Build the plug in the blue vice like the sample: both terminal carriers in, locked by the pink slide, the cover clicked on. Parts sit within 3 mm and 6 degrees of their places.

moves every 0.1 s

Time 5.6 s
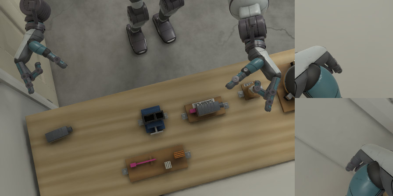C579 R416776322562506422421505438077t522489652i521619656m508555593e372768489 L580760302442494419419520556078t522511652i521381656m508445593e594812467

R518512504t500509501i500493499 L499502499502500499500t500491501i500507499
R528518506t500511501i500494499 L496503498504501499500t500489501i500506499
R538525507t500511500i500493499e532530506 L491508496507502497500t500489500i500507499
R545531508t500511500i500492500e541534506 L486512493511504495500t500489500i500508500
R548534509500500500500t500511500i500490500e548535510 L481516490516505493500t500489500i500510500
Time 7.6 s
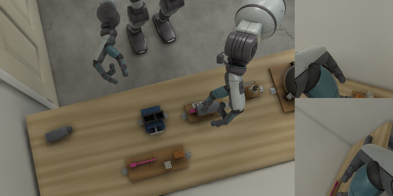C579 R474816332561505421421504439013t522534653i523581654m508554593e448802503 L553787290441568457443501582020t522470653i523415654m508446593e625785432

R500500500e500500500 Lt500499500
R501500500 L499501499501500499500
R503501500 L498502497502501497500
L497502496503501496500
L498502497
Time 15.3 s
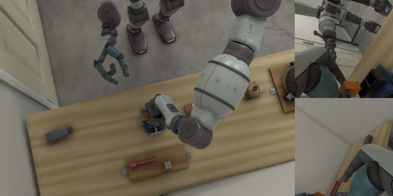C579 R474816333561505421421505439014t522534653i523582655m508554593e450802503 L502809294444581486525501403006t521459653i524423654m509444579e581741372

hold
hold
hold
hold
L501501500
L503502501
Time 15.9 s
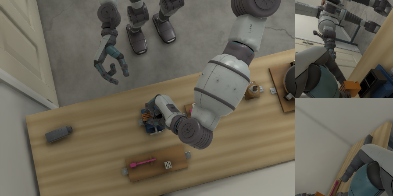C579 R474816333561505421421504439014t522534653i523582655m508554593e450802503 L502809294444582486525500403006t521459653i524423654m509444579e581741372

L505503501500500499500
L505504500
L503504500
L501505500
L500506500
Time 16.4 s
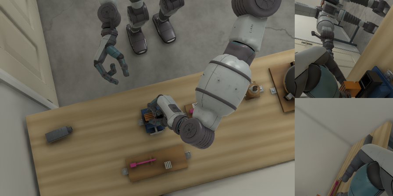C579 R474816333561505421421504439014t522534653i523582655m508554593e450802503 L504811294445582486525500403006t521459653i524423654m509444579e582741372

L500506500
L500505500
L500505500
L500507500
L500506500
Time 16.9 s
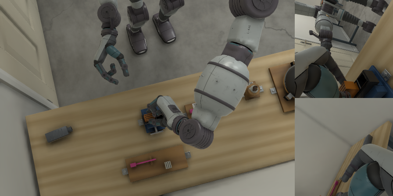C579 R474816333561505421421504439014t522534653i523582655m508554593e450802503 L504814294445582486525500403006t521459653i524423654m509444579e580743372

L500505500
L500505501
L500506501
L500506500
L500506500
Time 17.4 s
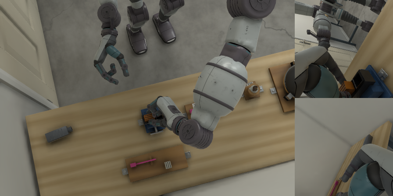C579 R474816333561505421421504439014t522534653i523582655m508554593e450802503 L504817294445582486525500403006t521459653i524423654m509444579e579744373

L500505501
L500505501
L501504500
hold
L500500500
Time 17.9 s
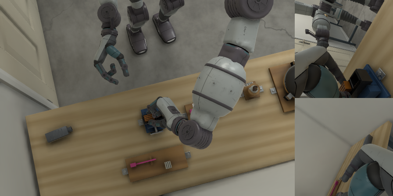C579 R474816333561505421421504439014t522534653i523582655m508554593e450802503 L504819294444582486525500403006t521460653i524423654m509444579e577745373

hold
hold
L501500501
hold
hold
L500500500
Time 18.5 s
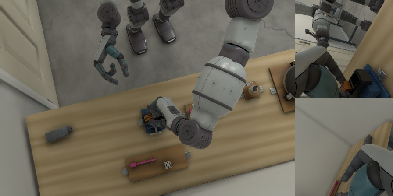C579 R474816333561505421421505439014t522534653i523582655m508554593e450802503 L504819294445582486525500403006t521460653i524423654m509444579e578745373

Lt503490498
hold
hold
L500500500
hold
hold
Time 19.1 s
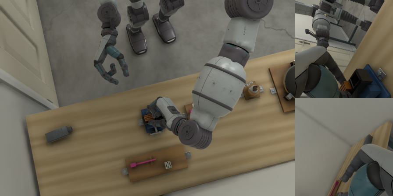C579 R474816333561505421421504439014t522534653i523582655m508554593e450802503 L504819294445582486525500403006t522460653i524423654m509444579e577745373

hold
Lt502491498i501508498
Lt501496499i501503499
Lt500501500i500499500
hold
Lt500501500
Lt500501500i500499500
Lt500502500i499498500
Lt500503500i499497500
Li500498500
Lt500503500m500502504
Lm500500507
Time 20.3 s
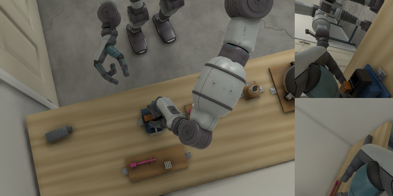C579 R474816333561505421421504439014t522534653i523582655m508554593e450802503 L504819294445582486525500403013t521465653i523419655m509445580e577745373

L501496500t500504500i499496500m500500507
L502490501t500504500m500500503
L504484497500495501500m500502506
L506480493500487501500
L509484485500479501500i500499500
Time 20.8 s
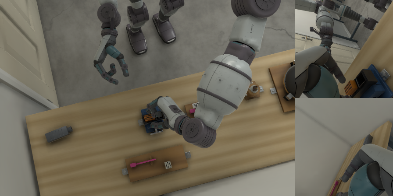C579 R474816332561505421421505439014t522534653i523582655m508554593e450802503 L505813292446582481534500406018t521469653i522415655m509447590e585744374

L512491477499473502500m500499503e533504512
L512498473499469502500e531506513
L512501471499468502500e529507514
L500500500500500500500
hold
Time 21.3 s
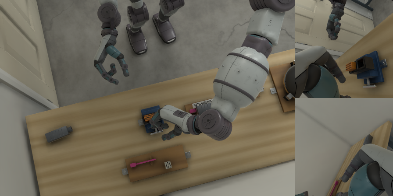C579 R475816333561505421421504439014t522534653i523582655m508554593e449802503 L511811282456581462566500425019t521469653i523414655m509446593e596746378

hold
hold
hold
hold
hold
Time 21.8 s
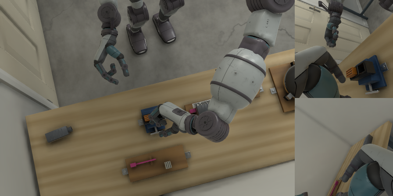C579 R474816333561505421421504439014t522534653i523582655m508554593e450802503 L510811284454581464562500421019t521469653i523414655m509446593e595746378

R498500499
R497499497
R496497494500501501500e495502495
R494496492499501502500e497503493
R493495490499501502500e491504491
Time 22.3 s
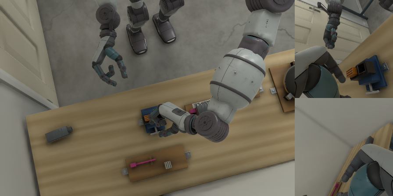C579 R472815330560505421420503440014t522534653i523582655m508554593e447803501 L509810283454581464562500421019t521469653i523414655m509446593e594745378

R491496489500502502500e486505488
R489495487500502503500e484505487
R489494485501502503500e482505484
R489494483501502503500e481505482
R488496482502501504500e479505480
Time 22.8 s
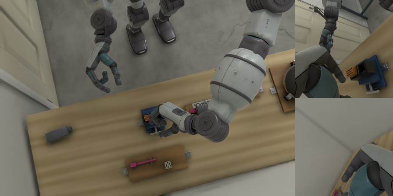C579 R466812322558509419418499442014t522534653i523582655m508554593e438806493 L510810283454581464562500421019t521469653i523414655m509446593e595745378

R488496480503501505500e477505478
R490496479504500505500e476504476
R491496479505499505500e475503475
R492497479506499505500e474502474
R494498479507498506500e473501472
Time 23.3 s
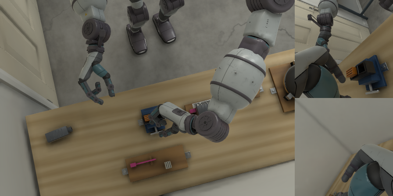C579 R461811311557520420419496441014t522534653i523582655m508554593e425808481 L510811284454581464562500421019t521469653i523414655m509446593e595746378

R497497479507496507500e473499471
R500498481508494507500e473498471
R502499483508493507500e473497471
R504499484508491508500e473496470
R506497486508490508500e474494469
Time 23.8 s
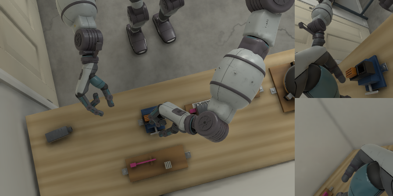C579 R461811301562539431427495432014t522534653i523582655m508554593e410807465 L509811284454581464562500421019t521469653i523414655m509446593e595746378

R508496489509489508500e474492470
R510496492508488508500e476491471
R510496494507486508500e477491472
R511496497507486507500e478490473
R511494499506486507500e479489475
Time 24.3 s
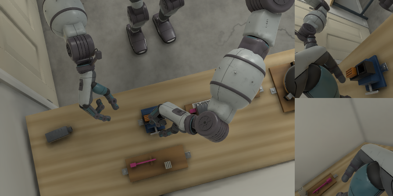C579 R466810298568557454445497416014t522534653i523582655m508554593e398803450 L509811284454581464562500421019t521469653i523414655m509446593e595746378

R511492501505486507500e481489476
R510493503505486506500e482489478
R509494504504487505500e484489481
R508492503502488505500e486489483
R507494504502489504500e488491485
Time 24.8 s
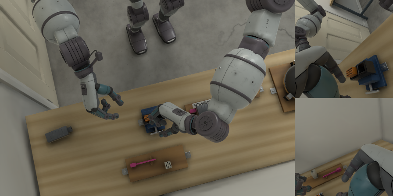C579 R472806300570567475468498405014t522534653i523582655m508554593e390797439 L510810283454581464562500421019t521469653i523414655m509446593e594745378

R505495505502491503500e490492488
R504495504502492502500e492494490
R503495502501494502500e494495491
R502499502501496501500e496496495
hold
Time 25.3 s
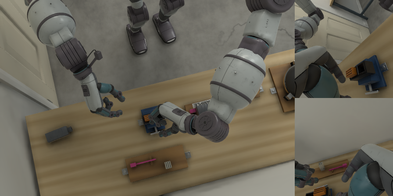C579 R474805302569571486481500402014t522534653i523582655m508554593e386794434 L510811284454581464562500421019t521469653i523414655m509446593e595746378

R500498500
hold
hold
hold
L501500497500497500500
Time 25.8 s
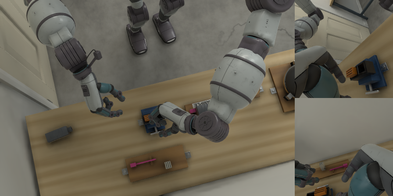C579 R474804302570571487481500402014t522534653i523582655m508554593e386794434 L510811283454581464562500421019t521469653i523414655m509446593e594745378

L502501494500493501500
L505501489499488501500
L508501483498482501500
L510501478497476502500e521506511
L510502474496471503500e522505512
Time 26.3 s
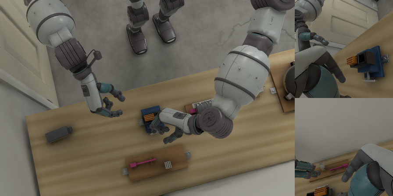C579 R474804302570571487481500402014t522534653i523582655m508554593e386794434 L513811275465580451581500441019t521469653i523414655m509446593e600748381

L511503471496469502500e520503510
L511502471495468501500e515498506
L509503473495470501500e511492502
L509500474495473501500e506483496
L508502478496476501500
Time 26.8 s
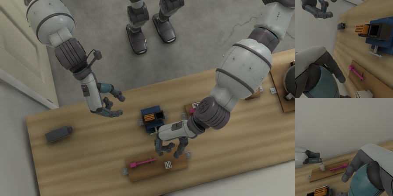C579 R474804302570571487481500402014t522534653i523582655m508554593e386794434 L520812259496575434600499494019t521469653i523414655m509446593e606744382

L505502481497480500500e497486492
L504500484497484500500e494498496
L503501489498489500500
L502499493498493500500
L501500497
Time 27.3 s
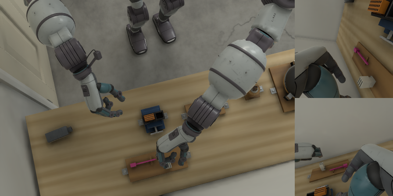C579 R474804302570571487481500402014t522534653i523582655m508554593e386794434 L523812251514572432598500520019t521469653i523414655m509446593e604742380

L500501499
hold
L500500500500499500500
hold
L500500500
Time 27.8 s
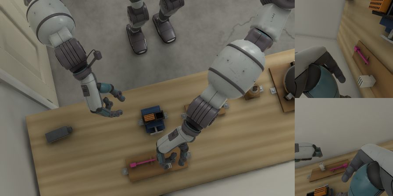C579 R474804302570571487481500402014t522534653i523582655m508554593e386794434 L523813251515572432598500522019t521469653i523414655m509446593e604742380

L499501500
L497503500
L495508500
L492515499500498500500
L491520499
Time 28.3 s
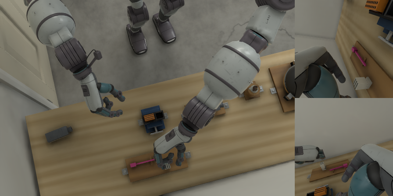C579 R474804303570571487481500402014t522534653i523582655m508554593e386794434 L520818251516572433597500523019t521469653i523414655m509446593e601745380

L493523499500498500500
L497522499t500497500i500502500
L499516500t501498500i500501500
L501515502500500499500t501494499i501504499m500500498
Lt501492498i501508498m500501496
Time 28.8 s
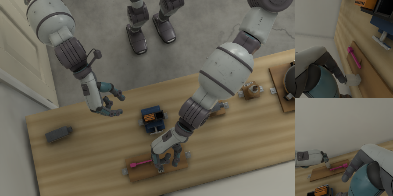C579 R474804303570571487481500402014t522534653i523582655m508554593e386794434 L519822250516571431597502525015t522465653i522415654m509446592e596750381

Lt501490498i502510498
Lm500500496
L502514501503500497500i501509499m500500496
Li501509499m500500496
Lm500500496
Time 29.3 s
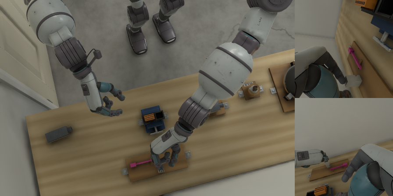C579 R474804303570571487481500402014t522534653i523582655m508554593e386794434 L518822250515570431597504525005t523457651i523417654m509446585e596751381

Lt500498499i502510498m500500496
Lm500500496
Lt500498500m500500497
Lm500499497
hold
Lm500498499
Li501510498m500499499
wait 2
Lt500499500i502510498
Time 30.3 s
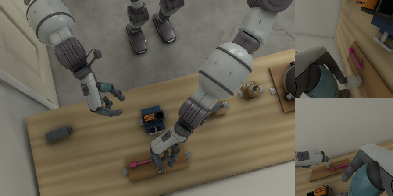C579 R474804303570571487481500402014t522534653i523582655m508554593e386794434 L518822250515570431597503525002t523454651i523418654m509444578e596751381

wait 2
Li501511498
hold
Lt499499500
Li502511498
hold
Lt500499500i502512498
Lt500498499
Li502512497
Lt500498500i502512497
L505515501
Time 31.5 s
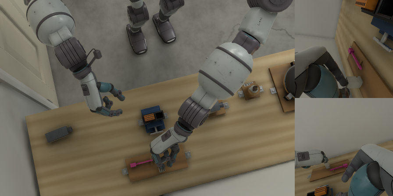C579 R474804303570570486481500402014t522534653i523582655m508554593e386794434 L518822250515571431597503525000t522451650i524427653m509444578e596751381

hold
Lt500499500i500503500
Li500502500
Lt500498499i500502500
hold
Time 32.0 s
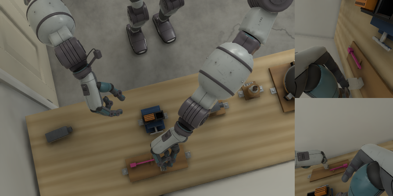C579 R474804303570570486481500402014t522534653i523582655m508554593e386794434 L518822251516571431597502525000t522450651i525432652m509444578e596750381

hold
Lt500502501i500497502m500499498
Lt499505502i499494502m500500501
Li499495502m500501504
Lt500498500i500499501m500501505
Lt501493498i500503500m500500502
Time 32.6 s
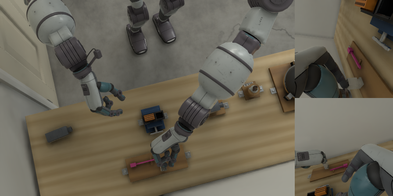C579 R474804303570571486481500402014t522534653i523582655m508554593e386794434 L518822251516571431597502525000t522453652i525432652m509445582e597750381

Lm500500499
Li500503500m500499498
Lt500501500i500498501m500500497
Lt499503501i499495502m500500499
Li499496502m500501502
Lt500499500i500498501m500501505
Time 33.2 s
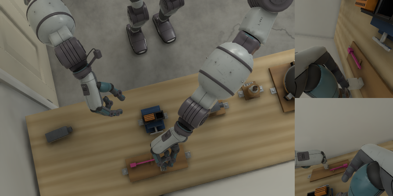C579 R474804303570570486481500402014t522534653i523582655m508554593e386794434 L518822251516571431597502525000t521453652i525433653m509445580e597750381

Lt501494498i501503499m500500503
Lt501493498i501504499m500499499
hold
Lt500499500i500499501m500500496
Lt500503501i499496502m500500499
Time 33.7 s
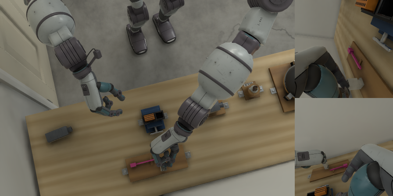C579 R474804303570570486481500402014t522534653i523582655m508554593e386794434 L518822251516571431597502524000t522450651i525434653m509444580e596750381

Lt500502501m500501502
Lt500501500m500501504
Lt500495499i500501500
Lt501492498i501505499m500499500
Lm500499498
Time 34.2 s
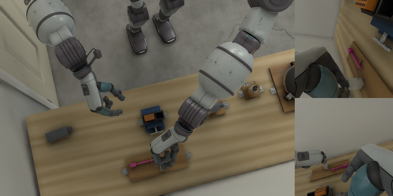C579 R474804303570570486481500402014t522534653i523582655m508554593e386794434 L518822251516571431597502524000t522450652i525434653m509445583e597750381

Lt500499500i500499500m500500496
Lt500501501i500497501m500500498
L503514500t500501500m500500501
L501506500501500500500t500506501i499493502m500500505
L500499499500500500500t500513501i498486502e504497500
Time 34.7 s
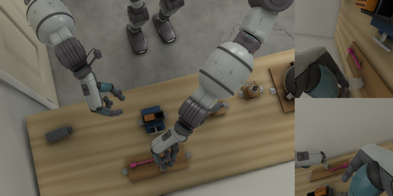C579 R474804303570571487481500402014t522534653i523582655m508554593e386794434 L519822251516571431597502525000t521453653i525432654m509445582e597750381

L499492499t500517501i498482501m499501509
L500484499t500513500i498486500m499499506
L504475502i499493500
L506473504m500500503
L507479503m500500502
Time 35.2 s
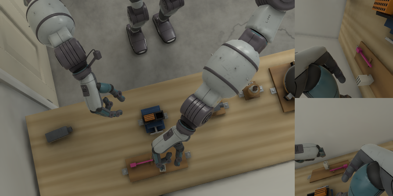C579 R474803302570570486481500402014t522534653i523582655m508554593e386794433 L520811251516570431597501525020t521469653i523414655m508445590e602745381

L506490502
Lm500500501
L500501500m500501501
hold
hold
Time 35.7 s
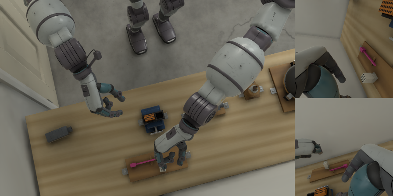C579 R474804302570570486481500402014t522534653i523582655m508554593e386794434 L521807251516571431597501525020t521470653i522414655m508446593e605743381

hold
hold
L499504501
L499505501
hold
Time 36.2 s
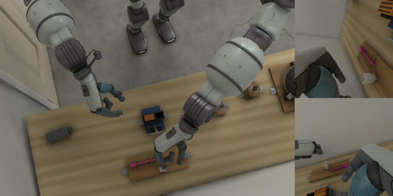C579 R474804302570570487481500402014t522534653i523582655m508554593e386794434 L521808251516571431597501525020t521470653i522414655m508446593e604744381

hold
hold
L499505500500501500500
L496508498500502500500
L492512496501504500500
L489516495501506500500
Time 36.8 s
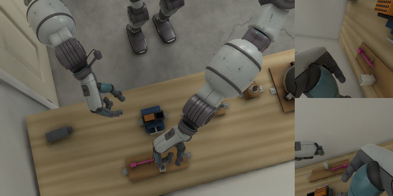C579 R474804302570571487481500402014t522534653i523582655m508554593e386794434 L519811251514571431598501521020t521470653i522414655m508446593e602743379

L488523494501508499500
L487528494501509499500
L492526495501506500500
L497524499501503500500t500498500i500503500
L499517500500502500500
